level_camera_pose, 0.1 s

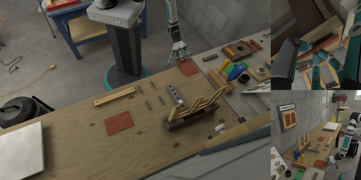R 316 880 772, 31 71 -64, 31 -71 -63, 12, tips 0 -14 141, 107 -34 135, 7 12 140, -8 12 142, -107 -35 134. Base. Camera 906, -6 86 50, 100 7 0
R579720443531571436531429437012t500500500i500500500m500500500r500500500l500500500 B500500500

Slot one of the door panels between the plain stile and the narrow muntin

R579714443531571437531429436000t500514492i494502504m495491496r506490494l506502505
